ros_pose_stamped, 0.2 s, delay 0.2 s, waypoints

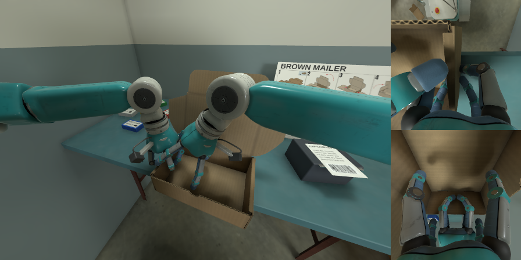R 381 145 851, 1 45 -89, -70 64 32, 126, tips 0 -73 123, 73 0 123, 0 73 124, -72 0 123. L 381 195 810, -1 -16 -99, -69 72 -12, 15, tips 0 16 120, 12 0 120, 0 -12 119, -17 0 119. Base. Head 21 35. Camera 159 31 1118, 77 29 -57, 35 -94 0
right_pose: {position: {x: 0.3812, y: 0.1447, z: 0.8513}, orientation: {x: -0.364, y: 0.902, z: 0.212, w: 0.091}}
right_gripper: {position: 0.1261}
right_thumb: {thumb_x: 0.0000, thumb_y: -0.0726, thumb_z: 0.1232}
right_index: {index_x: 0.0728, index_y: 0.0000, index_z: 0.1232}
right_middle: {middle_x: 0.0000, middle_y: 0.0728, middle_z: 0.1235}
right_ring: {ring_x: -0.0723, ring_y: 0.0000, ring_z: 0.1232}
left_pose: {position: {x: 0.3814, y: 0.1955, z: 0.8096}, orientation: {x: 0.368, y: -0.926, z: 0.075, w: 0.033}}
left_gripper: {position: 0.0146}
left_thumb: {thumb_x: 0.0000, thumb_y: 0.0163, thumb_z: 0.1201}
left_index: {index_x: 0.0118, index_y: 0.0000, index_z: 0.1196}
left_middle: {middle_x: 0.0000, middle_y: -0.0117, middle_z: 0.1193}
left_ring: {ring_x: -0.0171, ring_y: 0.0000, ring_z: 0.1195}
base: {forward: 0.0000, left: 0.0000, turn_left: 0.000}
head: {pan: 0.361, tilt: 0.603}

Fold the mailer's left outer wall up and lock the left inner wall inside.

right_pose: {position: {x: 0.3813, y: 0.1452, z: 0.8514}, orientation: {x: -0.364, y: 0.902, z: 0.212, w: 0.091}}
right_index: {index_x: 0.0737, index_y: 0.0000, index_z: 0.1233}
right_middle: {middle_x: 0.0000, middle_y: 0.0726, middle_z: 0.1236}
right_ring: {ring_x: -0.0728, ring_y: 0.0000, ring_z: 0.1239}
left_pose: {position: {x: 0.3799, y: 0.1957, z: 0.8102}, orientation: {x: 0.369, y: -0.926, z: 0.076, w: 0.033}}
left_gripper: {position: 0.0000}
left_thumb: {thumb_x: 0.0000, thumb_y: 0.0124, thumb_z: 0.1191}
left_index: {index_x: 0.0058, index_y: 0.0010, index_z: 0.1176}
left_middle: {middle_x: 0.0000, middle_y: -0.0047, middle_z: 0.1173}
left_ring: {ring_x: -0.0141, ring_y: 0.0010, ring_z: 0.1195}
head: {pan: 0.360, tilt: 0.604}
